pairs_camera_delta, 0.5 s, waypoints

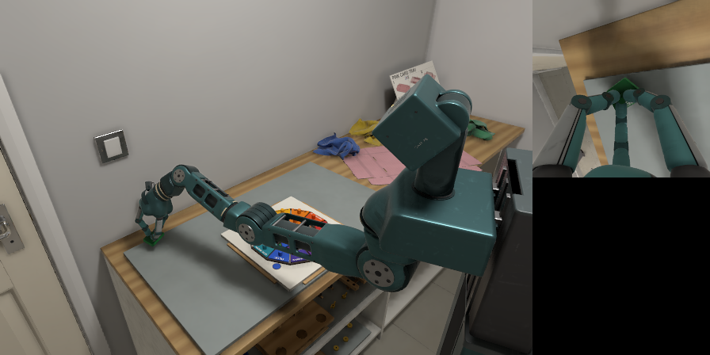R -358 174 1163, -26 83 49, 97 22 13, 7, tips 0 -11 152, 11 6 152, -10 6 152. Base. Camera 785, -4 -86 -51

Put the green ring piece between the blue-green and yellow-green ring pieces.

position x=-5 y=-109 z=-64 grip=-7 thumb thumb_x=+0 thumb_y=+12 thumb_z=-6 index index_x=-15 index_y=-9 index_z=-9 middle middle_x=+15 middle_y=-9 middle_z=-9 | base forward=+0 left=+0 turn_left=+0.0
